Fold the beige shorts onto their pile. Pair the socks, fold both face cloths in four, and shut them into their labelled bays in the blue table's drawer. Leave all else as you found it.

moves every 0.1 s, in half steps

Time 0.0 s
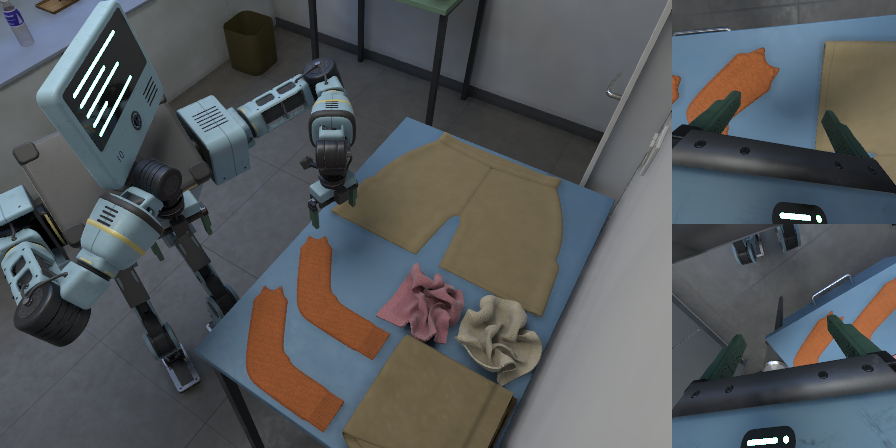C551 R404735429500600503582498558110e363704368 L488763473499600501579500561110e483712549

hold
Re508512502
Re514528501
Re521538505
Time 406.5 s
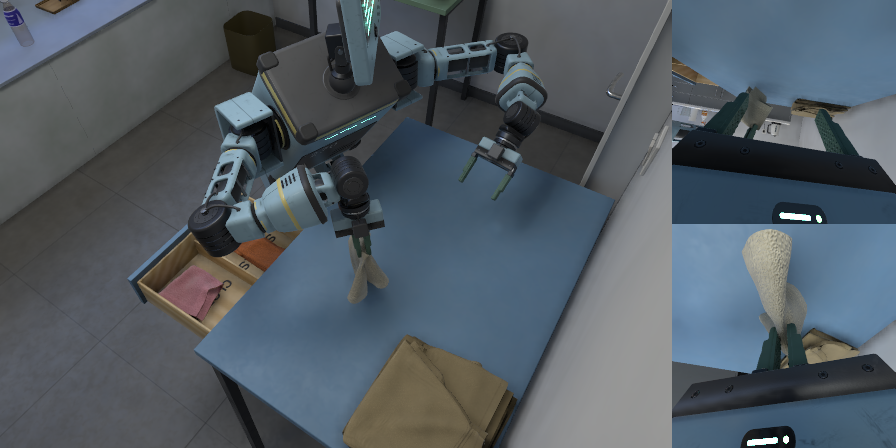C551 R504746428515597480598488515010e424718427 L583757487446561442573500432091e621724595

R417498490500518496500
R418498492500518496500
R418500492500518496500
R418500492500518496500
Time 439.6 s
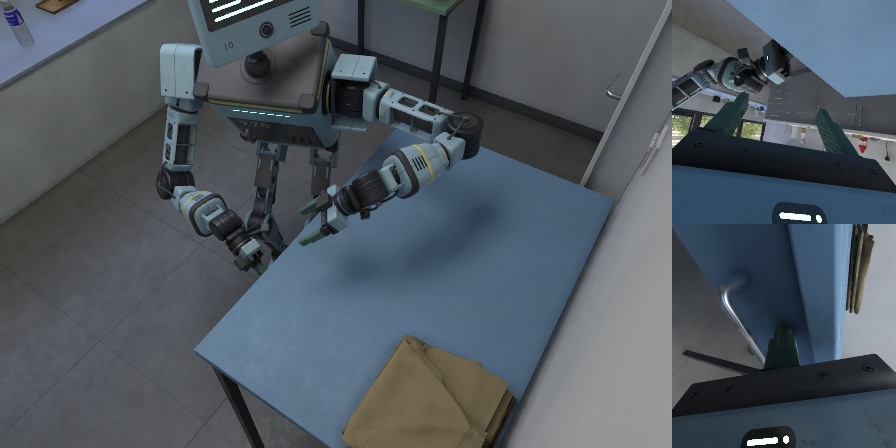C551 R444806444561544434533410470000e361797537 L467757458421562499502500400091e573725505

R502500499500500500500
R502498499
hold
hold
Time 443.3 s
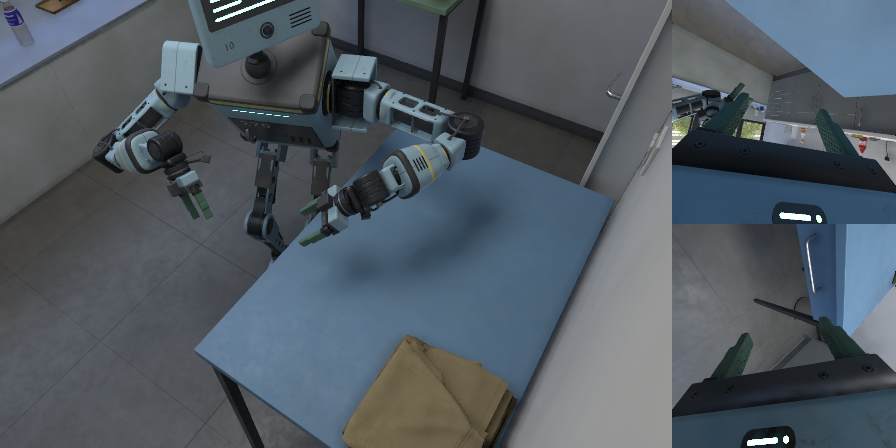C551 R395777484536578449559438448090e318772547 L468757458421561499502500400091e573725505

done
